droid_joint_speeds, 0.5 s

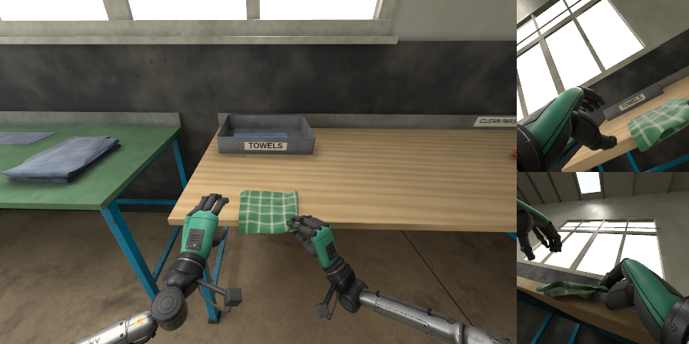R joints 54 42 -85 76 61 67 1, 590 -96 12, 75 66 -7, 8 1 100, 0, tips 15 37 125, 22 51 126, 5 51 126, -13 47 122, -28 49 109. L joints 37 49 -61 120 -58 -52 105, 562 91 71, 85 -21 -48, -48 1 -87, 67, tips 15 -6 125, 21 -88 125, 4 -88 125, -13 -88 122, -28 -89 109. Torso joints 179. Base. Head 0 20. Camera 187 0 444, 85 0 -53, 0 -100 0

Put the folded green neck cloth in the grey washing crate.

[0.00, 0.00, 0.00, 0.00, 0.00, 0.00, 0.00, 1.00, 0.000, 0.000, 0.000, 0.000, 0.000, 0.000, 0.000, 0.000, 0.000, 0.000, 0.000, 0.000, 0.000, 0.000, 0.000, -0.06, -0.08, -0.15, -0.43, -1.03, -0.02, 0.91, 0.31, 0.000, 0.000, 0.000, 0.000, 0.000, 0.000, 0.000, 0.000, 0.000, 0.000, 0.000, 0.000, 0.000, 0.000, 0.000, 0.000, 0.000, 0.000, 0.000, 0.00, 0.00]
